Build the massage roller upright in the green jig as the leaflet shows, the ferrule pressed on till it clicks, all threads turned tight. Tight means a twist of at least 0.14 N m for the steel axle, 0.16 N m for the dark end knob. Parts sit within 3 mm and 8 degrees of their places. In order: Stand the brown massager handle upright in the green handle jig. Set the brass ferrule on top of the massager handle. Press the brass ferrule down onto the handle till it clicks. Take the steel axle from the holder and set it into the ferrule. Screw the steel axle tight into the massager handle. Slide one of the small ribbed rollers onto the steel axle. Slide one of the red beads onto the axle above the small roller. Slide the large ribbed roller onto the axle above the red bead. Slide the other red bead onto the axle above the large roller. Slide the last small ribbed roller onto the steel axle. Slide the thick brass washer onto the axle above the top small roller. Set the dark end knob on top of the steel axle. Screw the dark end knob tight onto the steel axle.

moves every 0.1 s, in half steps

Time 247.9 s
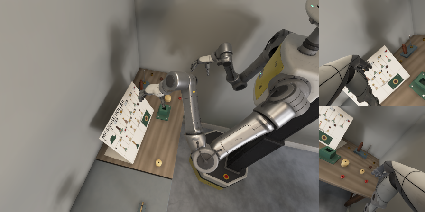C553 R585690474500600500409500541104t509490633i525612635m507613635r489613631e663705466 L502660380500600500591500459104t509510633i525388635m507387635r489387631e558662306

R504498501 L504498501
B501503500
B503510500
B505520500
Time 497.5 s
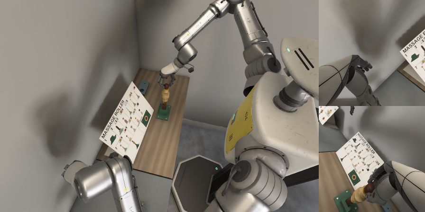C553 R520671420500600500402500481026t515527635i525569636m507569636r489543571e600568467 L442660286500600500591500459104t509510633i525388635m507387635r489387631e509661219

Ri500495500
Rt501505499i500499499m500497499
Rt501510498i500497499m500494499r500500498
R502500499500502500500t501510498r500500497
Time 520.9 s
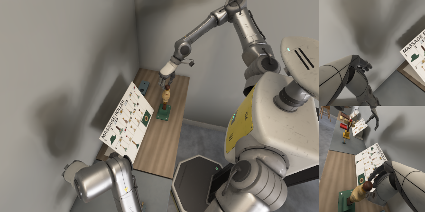C553 R520672421500600500419500441027t515529633i527579636m506567633r489545561e607582473 L442660286500600500591500459104t509510633i525388635m507387635r489387631e509661219

Rt499494501i498500500r500499507
R502498499t500499501i499497500m500504501r500499506
Rt500501500
Rr500499503
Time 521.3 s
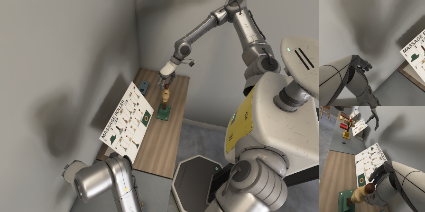C553 R520672421500600500419500441037t514524634i526578636m506577635r489544570e607582472 L442660286500600500591500459104t509510633i525388635m507387635r489387631e509661219

R502498499500498500500
R502498499500482500500
R502500499500458500500
R502500499500440500500
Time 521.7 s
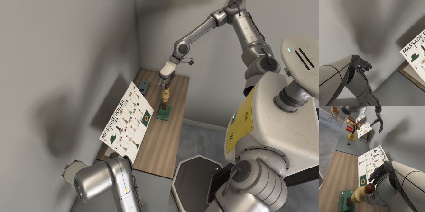C553 R521672421500600500425500434037t514524634i526578636m506577635r489543571e606585473 L442660286500600500591500459104t509510633i525388635m507387635r489387631e509661219

R503500497500432500500e470538505
R503498497500444500500
R501498496500470500500
hold
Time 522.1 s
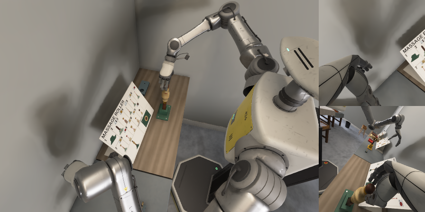C553 R520672420500600500460500409037t514524634i526577636m506577635r489543571e602591474 L442660287500600500591500459104t509510633i525388635m507387635r489387631e509661220

R504500499
hold
hold
R502498501
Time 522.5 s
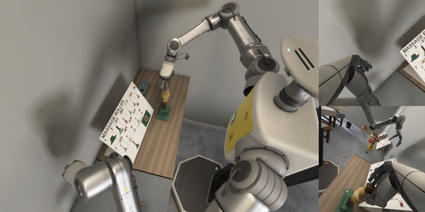C553 R521672420500600500460500408037t514524634i526577636m506577635r489543571e602591474 L442660286500600500591500459104t509510633i525388635m507387635r489387631e509661219

hold
hold
hold
Rt500501500i500497499m500499500
Rt501504500i500494499m500496500
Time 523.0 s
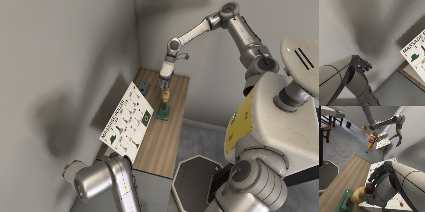C553 R521672420500600500460501408036t514524634i526577636m506577635r489543571e602591474 L442660286500600500591500459104t509510633i525388635m507387635r489387631e509661219

Rm500496500
Rt501504500i500496500m500496500
Rt501504500i500497500m500496500
Ri500497500m500496500
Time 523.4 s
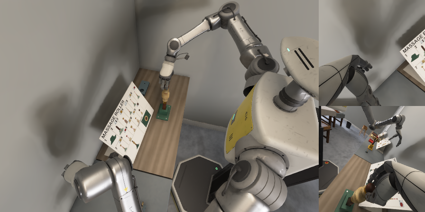C553 R521672420500600500460501408025t515529634i526570635m506571635r489543571e602591474 L442660286500600500591500459104t509510633i525388635m507387635r489387631e509661219

Rt500499500i500496500m500495500
Ri500499500m500501500
Rt501512497i499497499m500496498r500500499
Rt503525493i499493498m500491496r500500497
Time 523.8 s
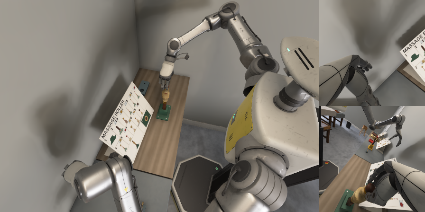C553 R521672420500600500460501408024t515529634i526569635m506570635r489543571e602591474 L442660286500600500591500459104t509510633i525388635m507387635r489387631e509661219

Rt503532489i498487496m500486494
Rt503529489r500500497
Rt503529489i497485495m499484493r500500497
Rt503528489r500500497
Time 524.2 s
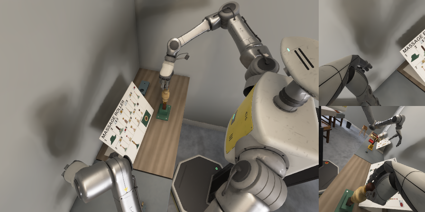C553 R521672420500600500460500408021t516532634i525569635m506570635r489543567e602591474 L442660286500600500591500459104t509510633i525388635m507387635r489387631e509661219

Rt503528489r500500497
Rt503528490i498485495r500501497
R502498499500502500500t502528490r500501497
R502498499500510500500t502528489r500501497
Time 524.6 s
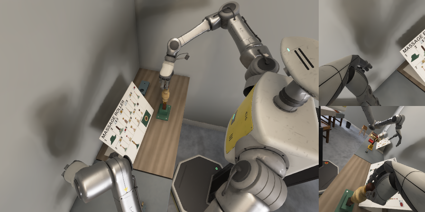C553 R521672420500600500459500409021t516532634i526569635m506569635r489544563e602591474 L442660286500600500591500459104t509510633i525388635m507387635r489387631e509661219

R502498499500518500500t502529489r500501498
R502498501499526502500t502529489
R502498501499530502500t502529489r500502499
R502498499500532500500t502529489
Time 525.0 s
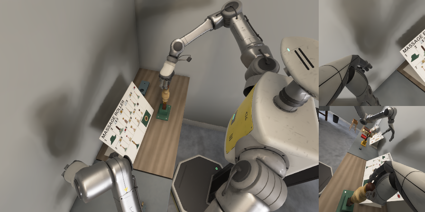C553 R521672420500600500443500418021t516532634i526569635m506570635r489546561e605589474 L442660286500600500591500459104t509510633i525388635m507387635r489387631e509661219

R500498500500534500500t502529489
R502498501500534500500t502529489
R502498499500534500500t502529489
R502498499502530501500t502529489
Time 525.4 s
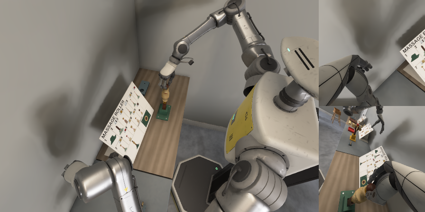C553 R521672420501600500427500432020t516532634i526567635m506570635r489547560e606585473 L442660286500600500591500459104t509510633i525388635m507387635r489387631e509661219

R500498500501524502500t501526491i498490497m500485494
R502498501500514500500t501522493i499493498m500487495
R502498501500506500500t501525491i498492497m500485494
Rt502528489i498491496m500483493
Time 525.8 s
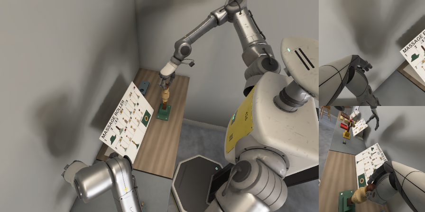C553 R521672420500600500420500441020t515532634i526566634m507570635r489547560e606581472 L442660286500600500591500459104t509510633i525388635m507387635r489387631e509661219

Rt502529489i498490496
Rt501522493i499492498m499487495
Rt500508498i499497499m499495498
Rt500499500i499500500m499500500
Ri500501500m500501500
Ri500501500
Rt500500499i500501500m500501500
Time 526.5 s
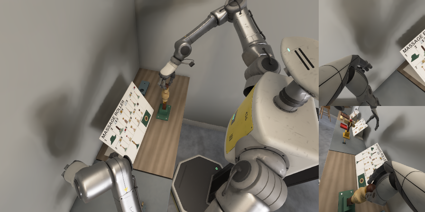C553 R521672420500600500419500441025t515529634i526567635m507572636r489547560e606581472 L442660286500600500591500459104t509510633i525388635m507387635r489387631e509661219

Rt500498500i500503500m500503500
Rt499494500i500509500m500507500r500499503
Ri500509500m500505500r500499506
Rt499497500i500506501m500502500r500499506
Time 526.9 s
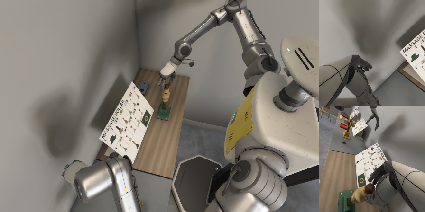C553 R521672420500600500419500441037t514524634i526576635m507578636r489545565e606581472 L442660286500600500591500459104t509510633i525388635m507387635r489387631e509661219

Rr500499506
Rr500498505
hold
Rr500499502
hold
Rt500499500i500502500m500501500
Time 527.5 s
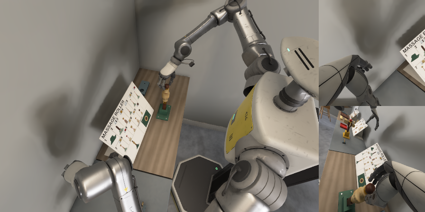C553 R521672420500600500419500441038t514524634i526577636m507578636r489543571e606581472 L442660286500600500591500459104t509510633i525388635m507387635r489387631e509661219

Rt499495500i500505500m500505500
Rt499492500i500508500m500508500
Rt498490500i500510500m500510500
Rt498489500i500511500m500511500
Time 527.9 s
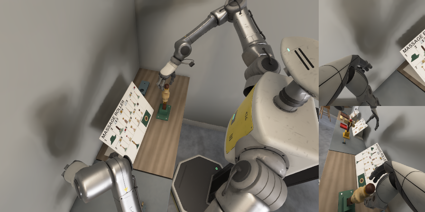C553 R521672420500600500419500441053t513516634i526586636m507586636r489543571e606581472 L442660286500600500591500459104t509510633i525388635m507387635r489387631e509661219

hold
hold
hold
R502494499
R502478499
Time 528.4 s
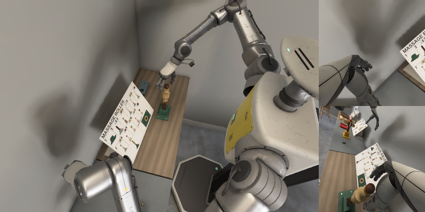C553 R521672420500600500419500441068t512509634i526593636m507593636r489543571e606581472 L442660286500600500591500459104t509510633i525388635m507387635r489387631e509661219

R504458499
R511446497500496500500
R520444493500492500500
R542450490500482500500
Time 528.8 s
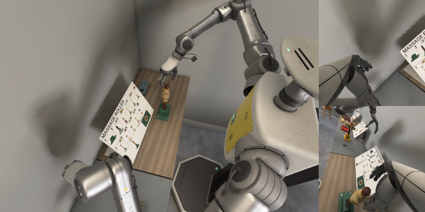C553 R522663420500600500421500439069t512509634i526593636m507593636r489543571e612578472 L442660286500600500591500459104t509510633i525388635m507387635r489387631e509661219

R562458485500474500500
R577464483501468498500
R582468480499464498500
R582468480499464498500
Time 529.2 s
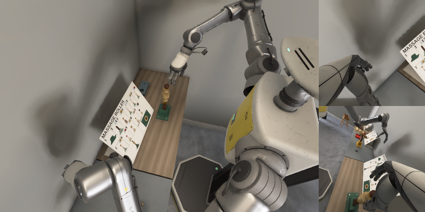C553 R537654416500600501436500423069t512509634i526593636m507593636r489543571e625578472 L442660286500600500591500459104t509510633i525388635m507387635r489387631e509661219

R578470479499466498500
R569472483499470498500
R557476486499474498500
R542484490501482498500
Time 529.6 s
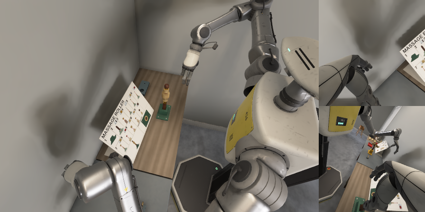C553 R551648413499600501454500411069t512509634i526593636m507593636r489543571e635579471 L442660286500600500591500459104t509510633i525388635m507387635r489387631e509661220

R529490491501488498500
R516494496
R507498498498498499500
hold
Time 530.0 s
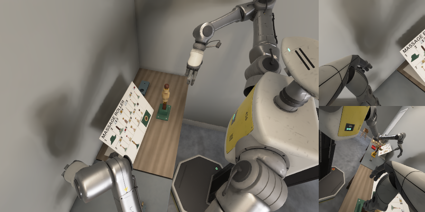C553 R554647412500600500459500409069t512509634i526593636m507593636r489543571e638579470 L442660286500600500591500459104t509510633i525388635m507387635r489387631e509661220

hold
hold
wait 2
R503498497
hold
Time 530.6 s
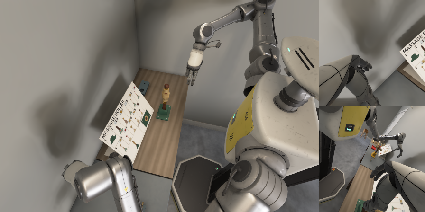C553 R555647412500600500459500409069t512509634i526593636m507593636r489543571e638579470 L442660287500600500591500459104t509510633i525388635m507387635r489387631e509661220

hold
hold
hold
hold
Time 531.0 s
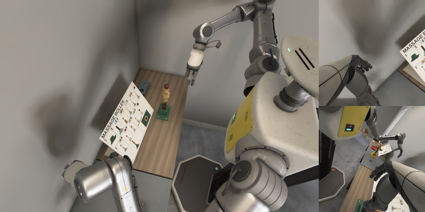C553 R555647412500600500459500409069t512509634i526593636m507593636r489543571e638579470 L442660286500600500591500459104t509510633i525388635m507387635r489387631e509661220

hold
hold
hold
hold
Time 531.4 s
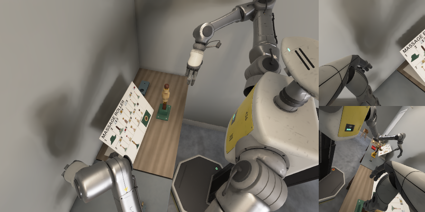C553 R555647412500600500459500409069t512509634i526593636m507593636r489543571e638579470 L442660286500600500591500459104t509510633i525388635m507387635r489387631e509661220

done
